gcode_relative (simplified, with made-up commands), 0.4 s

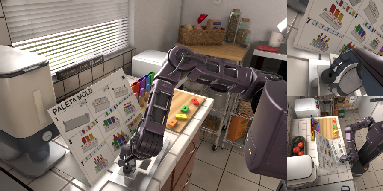R 470 59 78, 0 1 -100, 71 -71 -1, 21, tips 6 23 104, 21 61 105, 5 53 103, -8 34 52, -17 33 47. Base. Camera 292 556 643, 23 -85 -48, -96 -28 3

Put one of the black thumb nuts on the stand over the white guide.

G91 G1 X0.8 Y0.6 Z-0.5 A-0.3 B0.2 C43.5 S32.5
M100 (thumb) 3.7 -4.9 0.2
M100 (index) -0.8 -2.1 -0.1
M100 (middle) 0.0 4.8 0.9
M100 (ring) -0.8 -0.3 4.2
M100 (little) -0.3 0.0 1.1
